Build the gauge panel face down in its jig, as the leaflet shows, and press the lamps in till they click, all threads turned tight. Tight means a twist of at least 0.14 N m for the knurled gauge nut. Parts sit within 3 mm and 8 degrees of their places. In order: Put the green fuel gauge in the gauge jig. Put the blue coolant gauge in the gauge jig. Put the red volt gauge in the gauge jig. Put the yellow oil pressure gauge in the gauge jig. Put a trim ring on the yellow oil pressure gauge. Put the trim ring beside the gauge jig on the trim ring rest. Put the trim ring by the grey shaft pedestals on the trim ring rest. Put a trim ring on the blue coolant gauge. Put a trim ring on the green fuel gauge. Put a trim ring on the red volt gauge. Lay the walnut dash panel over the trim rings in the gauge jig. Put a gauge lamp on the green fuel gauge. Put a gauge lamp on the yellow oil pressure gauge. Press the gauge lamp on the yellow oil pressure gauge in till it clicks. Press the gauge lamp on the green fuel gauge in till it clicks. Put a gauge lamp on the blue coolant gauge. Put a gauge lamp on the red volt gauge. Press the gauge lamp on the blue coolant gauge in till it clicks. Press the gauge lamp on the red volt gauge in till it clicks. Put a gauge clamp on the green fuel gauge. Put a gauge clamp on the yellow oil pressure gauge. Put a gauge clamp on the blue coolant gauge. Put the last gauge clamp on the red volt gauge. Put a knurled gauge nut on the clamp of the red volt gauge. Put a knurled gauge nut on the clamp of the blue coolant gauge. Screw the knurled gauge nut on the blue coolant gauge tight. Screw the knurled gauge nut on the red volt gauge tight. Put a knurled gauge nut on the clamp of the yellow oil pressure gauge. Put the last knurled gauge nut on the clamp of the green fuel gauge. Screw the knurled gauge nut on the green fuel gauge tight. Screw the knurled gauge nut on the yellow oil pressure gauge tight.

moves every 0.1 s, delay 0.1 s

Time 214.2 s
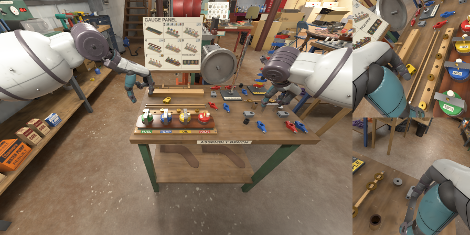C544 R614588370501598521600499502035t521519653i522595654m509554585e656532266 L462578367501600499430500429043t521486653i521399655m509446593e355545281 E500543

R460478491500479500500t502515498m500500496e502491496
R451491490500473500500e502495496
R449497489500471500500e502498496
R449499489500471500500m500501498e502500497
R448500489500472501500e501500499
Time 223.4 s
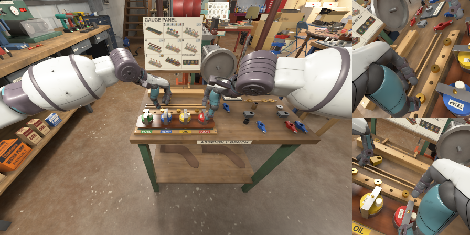C544 R532584352479598503500497600043t522514653i521601654m509554592e650530275 L482595373504600503436505424026t521465653i534420654m509419655e366553292 E500543

L500505500
L500505500
L500506500
hold
L500502500
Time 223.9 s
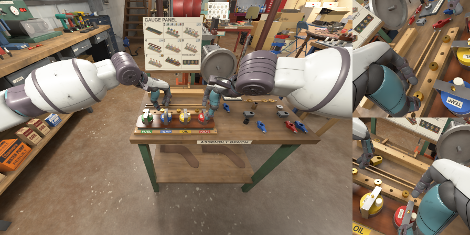C544 R532584352479598503500497600043t522514653i521601654m509554592e650530275 L482598373504600503436505424026t521465653i534420654m509419655e366555292 E500543

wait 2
Ri501502500m499500501
Rt500494501i503509501m499502514
Rt500484501i506515502m498513539
Rt500476500i507522500m499548556
Rt500479498i507518498m501564545
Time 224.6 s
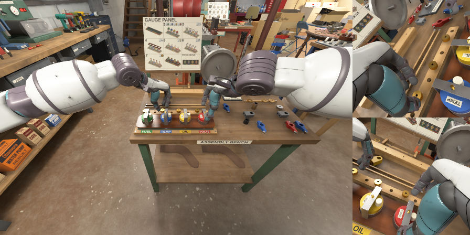C544 R532584352479598503500497600056t522507654i524611656m508556611e650530275 L482598373504600503436505424026t521465653i534420654m509419655e366555292 E500543

Ri507511498m502553519
Rm502533502
hold
hold
hold
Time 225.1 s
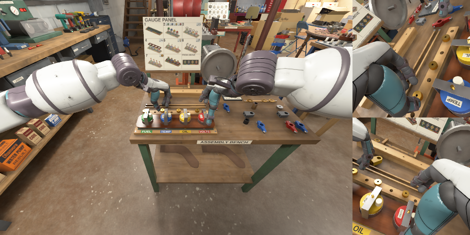C544 R532584352479598503500497600119t522486652i534629654m509628654e650530275 L482598373504600503436505424026t521465653i534420654m509419655e366555292 E500543

hold
R499500503501495499500t500507501i500495501m500497500
R499500506502490498500t500510501i500491501m500493500e500497499
R498500510502484497500t500512501i500490501m500490501e502495498
R498500514502479497500t500511500i500490500m500489500
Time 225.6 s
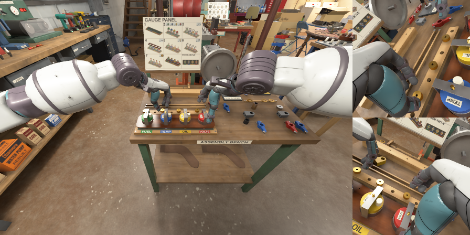C544 R531584354481598502490496599108t522495653i534622655m509625654e650530275 L482598373504600503436505424026t521465653i534420654m509419655e366555292 E500543

R497499516503476497500t500511500i500490500m500489500
R497500516503475497500t499510500i500490500m500490500
R497500516504475497500t500510500i500490500m500490500
R497500516504475497500t500511500i500490500m500489500e496497506
R496500515503474497500t500511500i500490500m500489500
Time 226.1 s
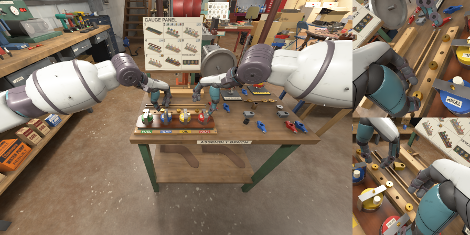C544 R530585362487599500448493585075t521511653i534606655m509608654e649529276 L482598373504600503436505424026t521465653i534420654m509419655e366555292 E500543

R496499516503474497500t500510500i500489500m500489500
R497499516504474497500t500509500i500489500m500489500
R497500515503476497500t500508500i500489500m500489500
R498501510502483497500t500509500i500489500m500489500
R499502506501490498500t500509500i500494500m500490500e494501507
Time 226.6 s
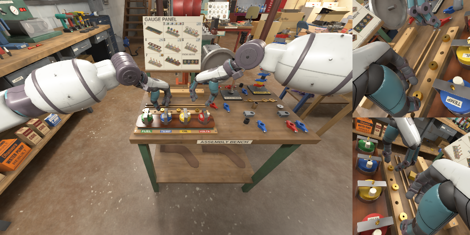C544 R528584370492600501416493554043t521526653i534588655m509590655e644530283 L482597373504600503436505424026t521465653i534420654m509419655e366555292 E500543

R500502503501494499500t500508500i500494500m500495500e496499504
R499501503501495499500t500503500m500496500
R499502503501495499500t500499500m500499500
R500503503501495499500t500504499i500497499m500496499
R500502503501495499500t500502500i500500499m500499500
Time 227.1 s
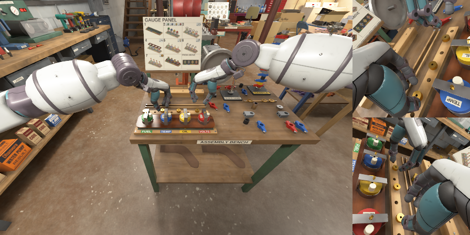C544 R528585372494600502410494543026t521534653i534580655m509581654e641531286 L482598373504600503436505424026t521465653i534420654m509419655e366555292 E500543

R499502503501495499500
R499504503
R500506502500498500500
R500507501
R500508500500498500500
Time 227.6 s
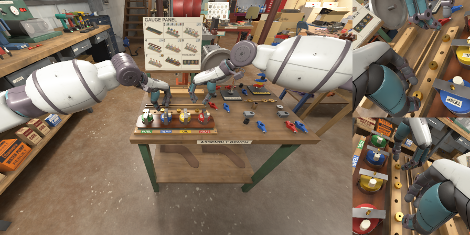C544 R528587373495600503408494538025t522535653i534581654m509580654e639533288 L482598373504600503436505424026t521465653i534420654m509419655e366555292 E500543

R500507501
R500507501500498500500
R500507501
R500508501500499499500
R500506501
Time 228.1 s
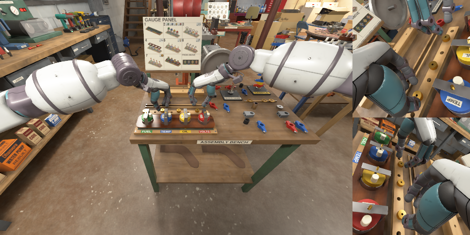C544 R528591373495600502407494535025t522535653i534581654m509580654e639535288 L482598373504600503436505424026t521465653i534420654m509419655e366555292 E500543

R499505500
R500504500
R500505500
R501504500e501499499
R500504500e500498500
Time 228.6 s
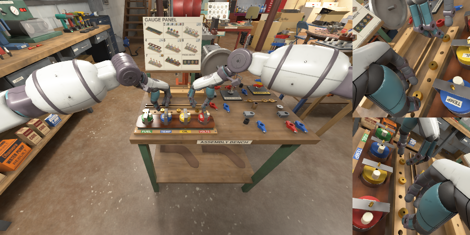C544 R528594373496600502406495535025t522535653i534581654m509580654e638536289 L482598373504600503436505424026t521465653i534420654m509419655e366555292 E500543

R500504500
R500505500
hold
R500501500
hold
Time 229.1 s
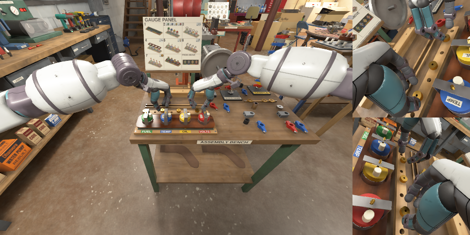C544 R528596373496600502406495535025t522535653i534581654m509580654e638536289 L482598373504600503436505424026t521465653i534420654m509419655e366555292 E500543

hold
R499506499500499501500 L501506499500499500500
R498512499 L501511498
R499515500500499501500 L500514498
R499512500t500502500m500498500 L500512499t500497500i500501500m500502500
R500507500t500505500i500497501m500495500 L500508499t500494500i500504500m500505500
Lt500494500i500505500m500505500
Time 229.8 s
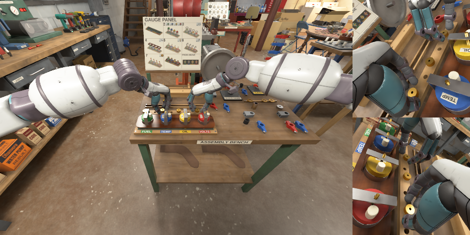C544 R527601373494600502406494534024t522536653i534581654m509580655e638540289 L482603372504600503436505423025t522464653i534420654m509419655e366557291 E500543

Rt500506500i500495500m500495500 Lt500494500i500505500m500505500
Rt500505500i500493500m500495500 Lt500494500i500505500m500506500
Rt500506500i500494500m500495500 Lt500499499i500505500m500500499
Rt500501500i500494500m500500499 Li500505500
Rt500505498i499498499m500499499 Lt500496499i500501500m500503499
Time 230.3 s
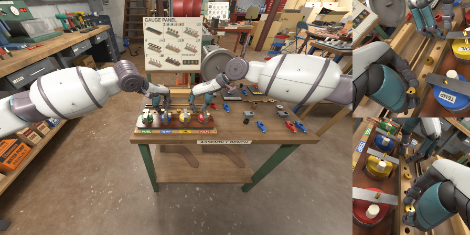C544 R527601373495600502406494534013t522540654i534573655m509573655e638540289 L482603372504600503436505423014t522460654i534428655m509424655e366558291 E500543

Rt500509497i499498498m500497498 L500501501t500492498m500506499
Rt501512496i499497498m500495498 Lt501488498i499502499m500507499
R500500500i499495498 L500499501t501487497m500507498
R500491500 L500490501i499504498e499492501
R500480500 L500477500500499499500t500489497
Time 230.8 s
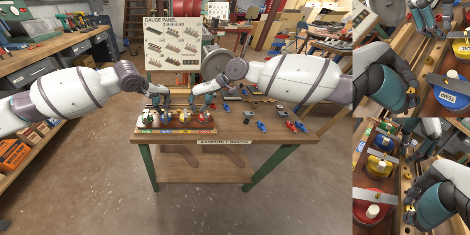C544 R527601373494600502406494534011t521542653i534573655m509573654e638539289 L482603372504600503436505423012t522458654i534428655m509425656e366557291 E500543

R500465498e501483499 L500462497500498499500
R501458494500499500500e503480497 L502455491500495500500
R504461482500496500500e509484491 L506461478500488500500
R507472468499492500500e514491485 L511475465499480500500
R509485461500490500500e517497481 L513488460499477501500
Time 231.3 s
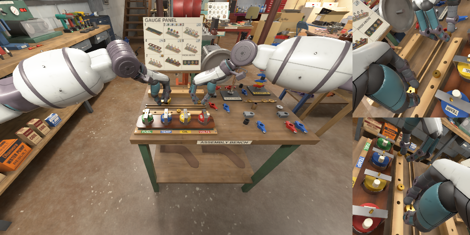C544 R528585370494600502405494532011t521542653i534573655m509573654e640533287 L483586369504600503444505418012t522458654i534428654m509425656e366550292 E500543

R509494461500491500500e517500480 L513493463500478501500
R507501469499493500500 L510501471500483500500
R504500480499495500500 L506501481500488500500
R501501490499497500500 L502502490
hold
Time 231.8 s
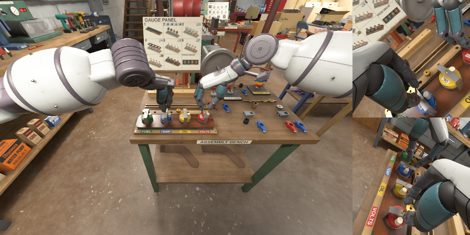C544 R532581353494600502402494518011t521542653i534573655m509573654e648532278 L488583351503600504475505403012t522458654i534428654m509425656e369548296 E500543

hold
hold
R500503500 L501502500500500501500
R500505501499500500500 L502505500
R500506501 L502507500
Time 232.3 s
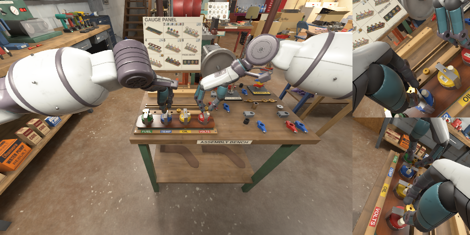C544 R532582352494600501402494517011t521542653i534573655m509573654e648533278 L488583351502600504475504403012t522458654i534428654m509425656e370549296 E500543

R500505501 L501506500
R500504500 L500505500t499489497i500503499m499508496
R500504500 L500505500
L500505500
hold
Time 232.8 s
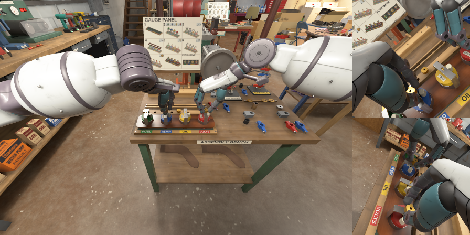C544 R532584353494600501402494517011t521542653i534573654m509573654e648534279 L489585351502600504475504403011t522458654i534429654m509425655e370550297 E500543

hold
R500502500 L500501500
L500499500
L500497500e501494501
L501495500
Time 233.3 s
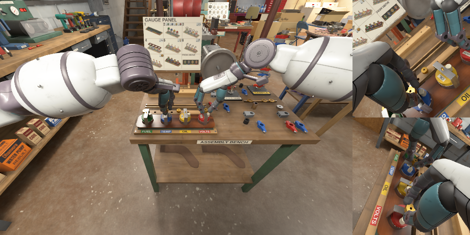C544 R532584353494600501402494517011t521542653i534573654m509573654e648534278 L489585351502600504475504403011t522458654i534429654m509425655e370549297 E500543

hold
hold
hold
L499502500
L498505500
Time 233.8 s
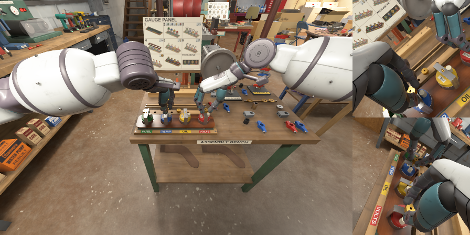C544 R532584353494600501402494517011t521542653i534573654m509573654e648534278 L489584351502600504475504403011t522458654i534429654m509425655e370548297 E500543

L498507501
L499506501
L500504500
hold
Lt498489497m500507498
hold
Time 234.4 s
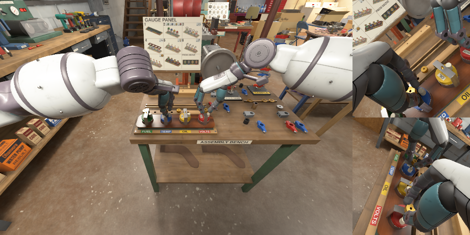C544 R532584353494600501402494517011t521542653i534573654m509573654e648534278 L489586351502600504475504403011t522458654i534429654m509425655e370549296 E500543

R500502500500502499500 L500502500500502500500
R500502500500514499500i499494498m500495498 L500502501500514500500t498489497m500508497
R500501499500526500500e510488486 L500502501500526500500e482492485
R500501498500533500500t502511498 L499501500499533500500
R500501499500534500500 L499502500499535500500e483494485
R500502499500534500500e504499494 L499502501499535499500
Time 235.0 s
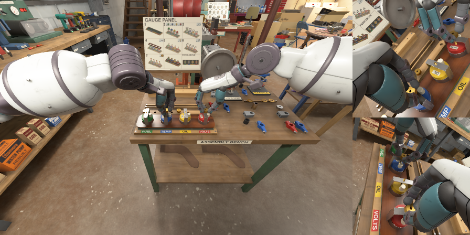C544 R532584352495600502412495546011t521542653i534573654m509572654e651530275 L488586351502600503447504415011t522458654i534429654m509425655e365547292 E500543

R500502499500533500500e500514500 L499502501500534499500
R500502499500534500500e496526506 L499502501499535499500
R499502500501536500500e490530513 L499502501499536500500
R499501500501538500500 L500502502499538499500e512513510
R499501500500541499500 L500502502499541499500e525533517
